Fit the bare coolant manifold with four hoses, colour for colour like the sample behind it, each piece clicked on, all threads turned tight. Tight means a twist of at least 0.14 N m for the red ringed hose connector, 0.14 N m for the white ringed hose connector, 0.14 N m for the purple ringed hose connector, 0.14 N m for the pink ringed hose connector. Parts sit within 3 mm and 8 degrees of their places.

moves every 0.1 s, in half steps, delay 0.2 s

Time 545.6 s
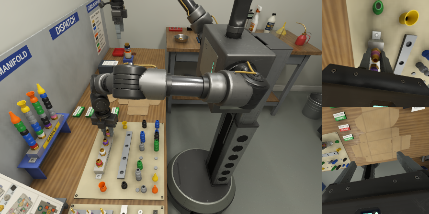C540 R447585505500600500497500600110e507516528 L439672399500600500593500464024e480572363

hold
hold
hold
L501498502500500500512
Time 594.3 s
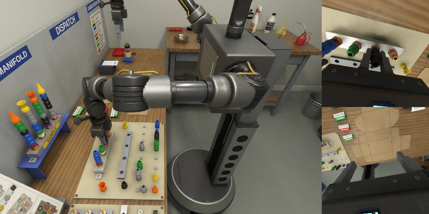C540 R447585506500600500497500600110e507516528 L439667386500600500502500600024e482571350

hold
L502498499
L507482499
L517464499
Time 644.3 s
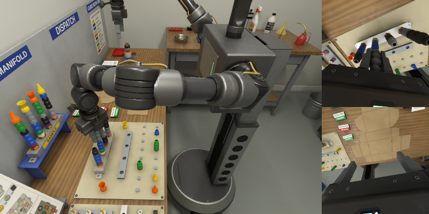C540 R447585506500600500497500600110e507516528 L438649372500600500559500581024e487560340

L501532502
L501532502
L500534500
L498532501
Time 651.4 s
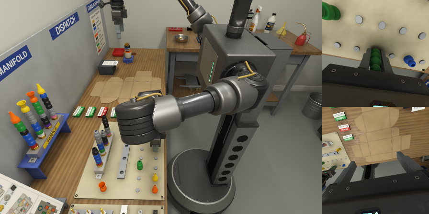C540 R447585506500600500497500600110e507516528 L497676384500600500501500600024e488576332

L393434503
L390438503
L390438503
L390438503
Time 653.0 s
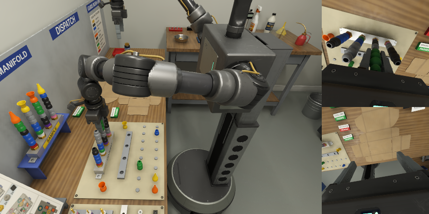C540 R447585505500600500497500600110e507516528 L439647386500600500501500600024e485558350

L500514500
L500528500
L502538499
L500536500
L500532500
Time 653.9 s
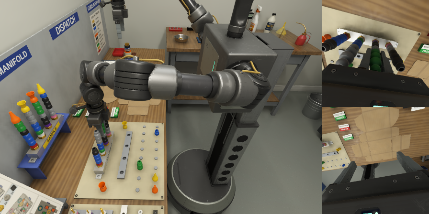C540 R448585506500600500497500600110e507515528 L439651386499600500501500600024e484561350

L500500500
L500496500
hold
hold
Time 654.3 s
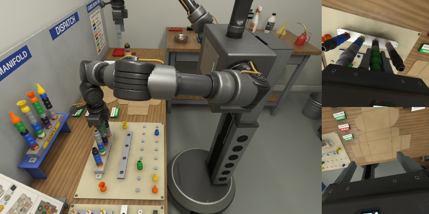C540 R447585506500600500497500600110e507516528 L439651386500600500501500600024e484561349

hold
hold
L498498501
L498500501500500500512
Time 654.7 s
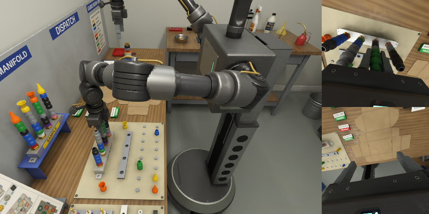C540 R447585506500600500497500600110e507516528 L439651386500600500501500600024e484561349

hold
hold
L500500500
L500496500
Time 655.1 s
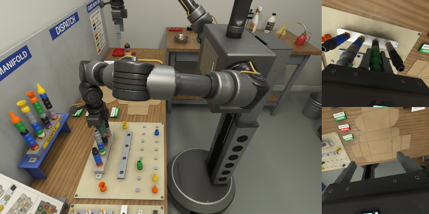C540 R447585506500600500497500600110e507516528 L439651386500600500501500600036e484561350

L502478499
L502452499
L502420499
L503398500500500500503e522430505
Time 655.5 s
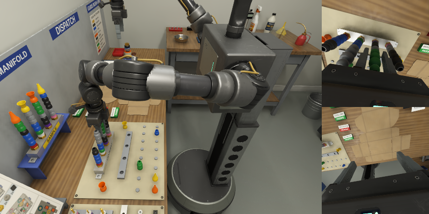C540 R447585506500600500497500600110e507516528 L438649386500600500501500600036e484559349

L511394494e531416503
L525414487e535426489
L550468469e533462452
L571526457e526504421
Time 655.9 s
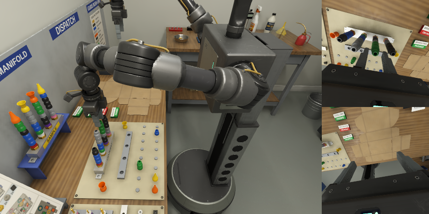C540 R447585506500600500497500600110e507516528 L440631385500600500501500600039e490545349

L583566447e525528404
L583574447e524534410
L582572448e526536419
L584568451e526546421
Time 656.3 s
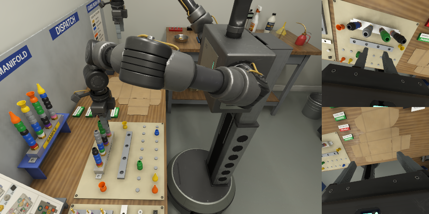C540 R447585505500600500497500600110e507516528 L452636377500600500501500600039e494547334

L584570451
L584570451
L575564453
L566556458
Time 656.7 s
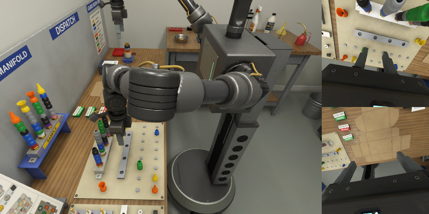C540 R447585506500600500497500600110e507516528 L468649368500600500501500600039e499556319

L550542469
L534528482
L518514490
hold
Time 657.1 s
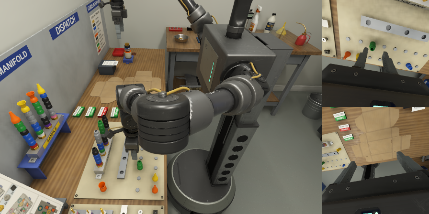C540 R447585505500600500497500600110e507516528 L479659360500600500501500600039e504562312

hold
hold
L500524500
L500550500
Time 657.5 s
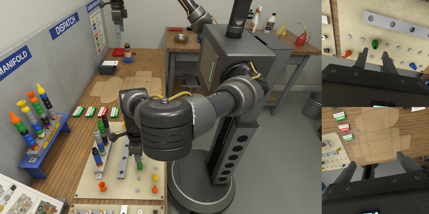C540 R447585505500600500497500600110e507516528 L481660360500600500501500600039e504563311

L502576499
L500582500
L500576500e485544507
L500560500e489538506
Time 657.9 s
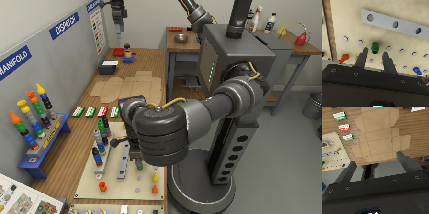C540 R447585506500600500497500600110e507516528 L481672359500600500501500600039e502571312

L500536500e492520506
L501518502e497516503
L500506500e498502501
Le502506499
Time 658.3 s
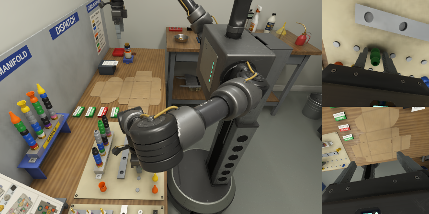C540 R447585506500600500497500600110e507515528 L481680360500600500501500600039e500576313

hold
L500500500500500500479
hold
hold
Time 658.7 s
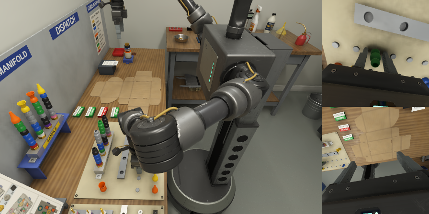C540 R447585506500600500497500600110e507516528 L481680359500600500501500600036e500577313

hold
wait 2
L500482500500500500490
L498462501
L484434500
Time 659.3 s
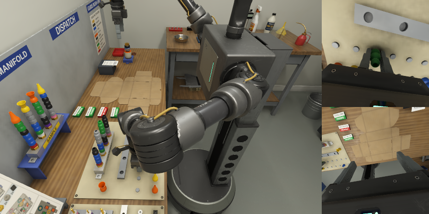C540 R447585506500600500497500600110e507516528 L481680359500600500501500600024e500576313

L469420500
L443414498e502436512
L425418497
L412422497
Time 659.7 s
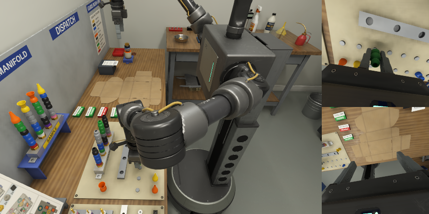C540 R447585506500600500497500600110e507516528 L477668359500600500501500600024e501567313

L409424497
L409422497
L409422497
L411424499
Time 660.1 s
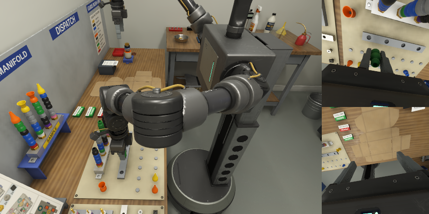C540 R447585506500600500497500600110e507516528 L461654359501600500501500600024e499558319

L412428497
L425454497
L441484497
L466512497
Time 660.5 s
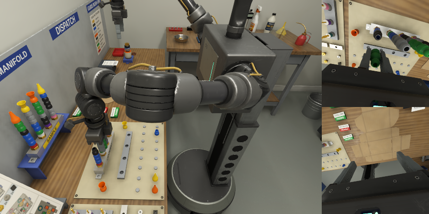C540 R447585506500600500497500600110e507516528 L444640358501600500501500600024e494552330

L485522497
L497518500
hold
hold
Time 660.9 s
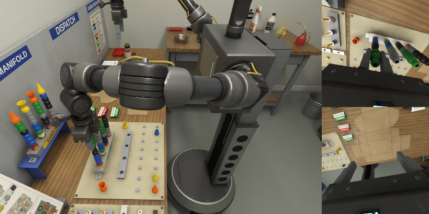C540 R447585506500600500497500600110e507516528 L438641358500600500501500600024e492555333

hold
L500514500
L499528498e496510501
L499538498
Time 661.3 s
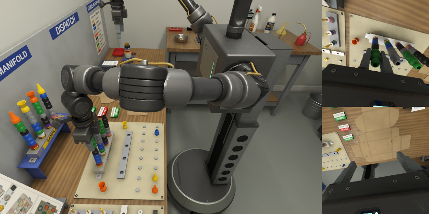C540 R447585506500600500497500600110e507516528 L438642358500600500501500600024e492555333

L500534500
L500532500
L500534500
hold
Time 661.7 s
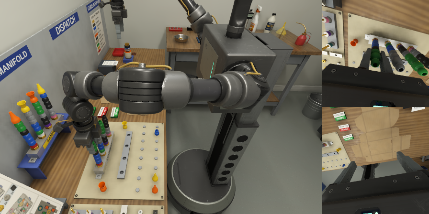C540 R447585506500600500497500600110e507516528 L438646358500600500501500600024e491557333

L499532498
L499516498
L499500498
L498496501
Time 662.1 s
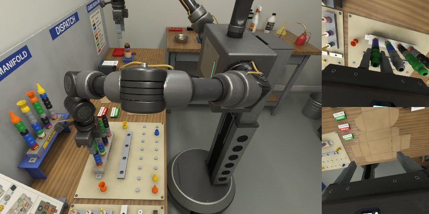C540 R448585506500600500497500600110e507516528 L438646358500600500501500600024e491557333

hold
hold
hold
hold
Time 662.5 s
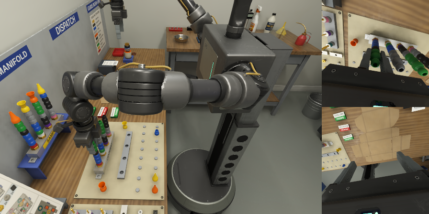C540 R447585505500600500497500600110e507516528 L438646358501600500501500600024e491557333

L498498501
L498500501501500502512
hold
hold
hold
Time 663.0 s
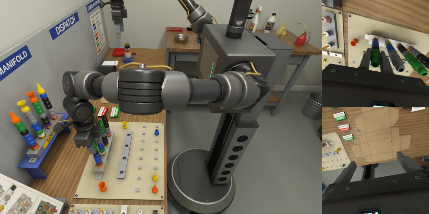C540 R447585505500600500497500600110e507516528 L438646358500600500501500600033e491557333

L502496499
L502476499
L502448499
L503412503
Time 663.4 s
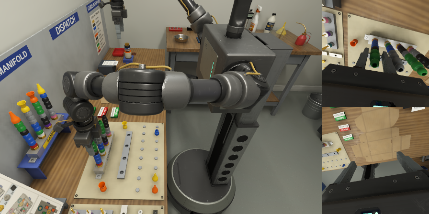C540 R447585506500600500497500600110e507516528 L438645358500600500501500600036e491556333

L512396511500500500503
L541430536
L573486559
L591530575e513492484
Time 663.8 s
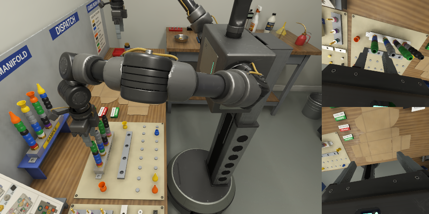C540 R447585506500600500497500600110e507516528 L441629361499600500501500600039e495547333

L594542578e507490496
L595544580e498496507
L597546583e489510512
L596544581
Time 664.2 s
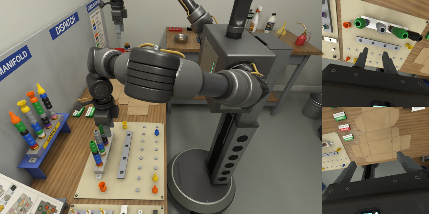C540 R447585505500600500497500600110e507516528 L458636375499600500501500600039e496546331

L596546581
L595544580
L595546580
L593544581
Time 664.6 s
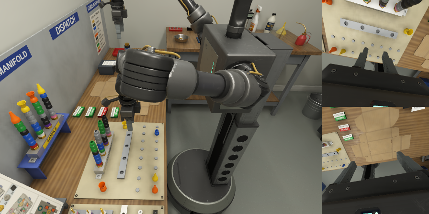C540 R447585505500600500497500600110e507516528 L476644390499600500501500600039e492549336

L593544581e463524587
L584544573e467522592
L570546559e471530584
L543544537
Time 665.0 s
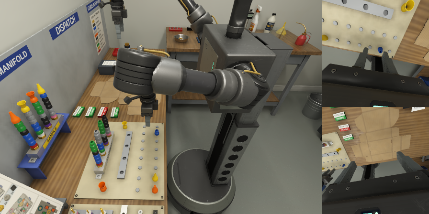C540 R447585506500600500497500600110e507516528 L493652405500600500501500600039e485554352

L521538516
L507524502
hold
L500502500
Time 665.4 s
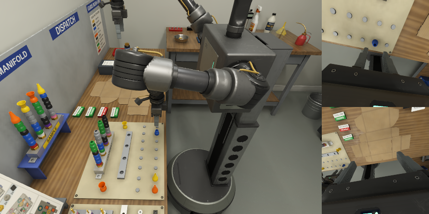C540 R447585506500600500497500600110e507516528 L499660410500600500501500600039e482560359

hold
hold
hold
L500524500
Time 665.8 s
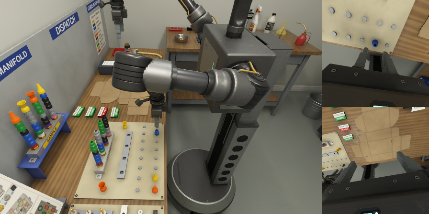C540 R447585506500600500497500600110e507516528 L499660410500600500501500600039e482560359

L502548499
L502574499
L500582500
L500578500
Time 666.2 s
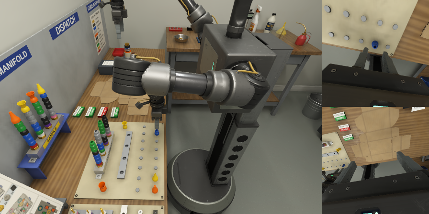C540 R447585506500600500497500600110e507516528 L499667410500600500501500600039e481567360

L500560500
L500536500
L502520499
hold
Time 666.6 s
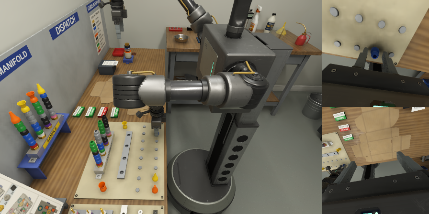C540 R447585506500600500497500600110e507516528 L499679410500600500501500600039e479579361

hold
hold
L501500502500500500479
hold
hold
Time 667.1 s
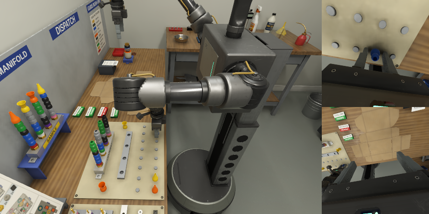C540 R447585506500600500497500600110e507516528 L499680409500600500501500600039e479580361

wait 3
L500498500500500500492
Le500490503
hold
L500500500
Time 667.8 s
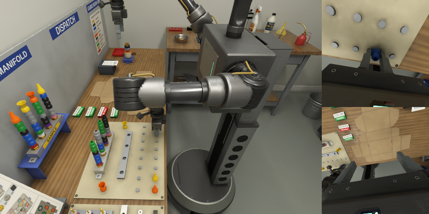C540 R447585506500600500497500600110e507516528 L499680410500600500501500600023e479579361

hold
L499498498
L496484498
L487464497
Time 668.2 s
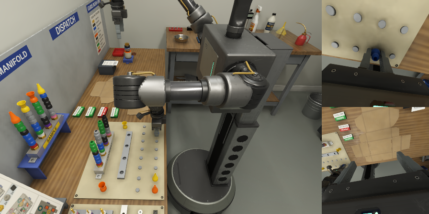C540 R447585506500600500497500600110e507516528 L499680410500600500501500600023e479578362

L464444494
L440432490
L419426487
L412426485
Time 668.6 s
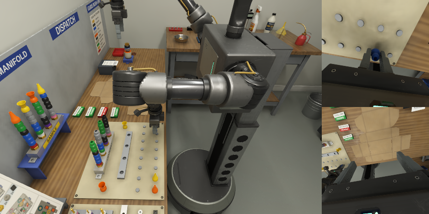C540 R447585506500600500497500600110e507516528 L493671409500600500501500600023e480570358

L405426483
L405426483e519442482
L403426484
L405426483
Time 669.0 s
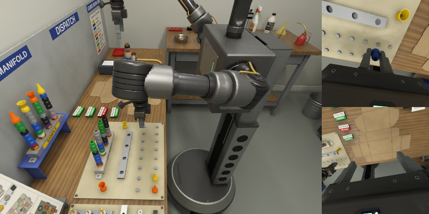C540 R447585505500600500497500600110e507516528 L476658406500600500501500600023e484559352

L403426484
L405426483
L403428484
L406430484
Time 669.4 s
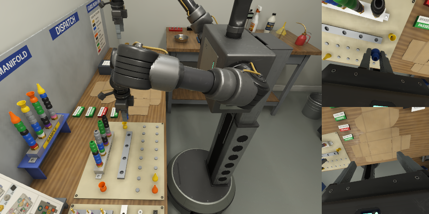C540 R447585506500600500497500600110e507516528 L458644403500600500501500600023e486551353

L415452485
L427476488
L454504491
L479518497
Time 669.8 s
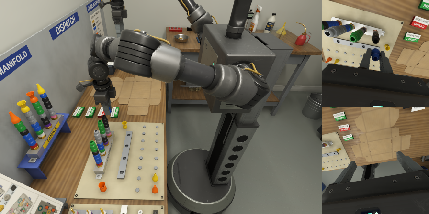C540 R447585506500600500497500600110e507516528 L442634400500600501501499600023e486548359

L496518498
hold
hold
hold
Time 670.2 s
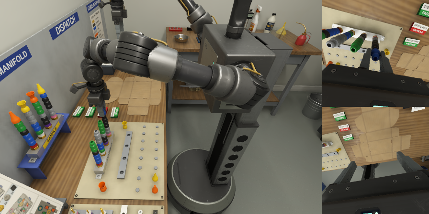C540 R447585505500600500497500600110e507516528 L439637399500600500501500600023e485550361

hold
L498514501500500500490
L500530500
L500538500
L500536500
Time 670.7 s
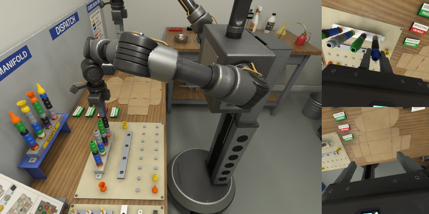C540 R447585506500600500497500600110e507516528 L439638399500600500501500600023e485551361

L500530500e495512504
L500532500
L499534498
L497532500
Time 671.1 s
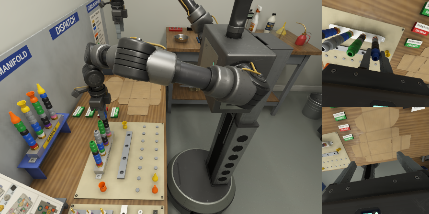C540 R448585506500600500497500600110e507516528 L439642399499600500501500600023e484552361

L499516498
L499500498
L499496498
L500496500
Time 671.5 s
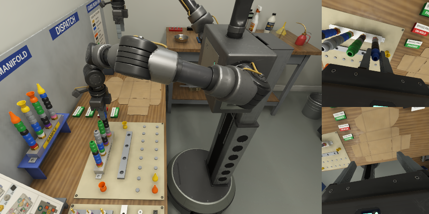C540 R448585506500600500497500600110e507516528 L439642399499600500501500600023e484552361

hold
hold
hold
L500498500
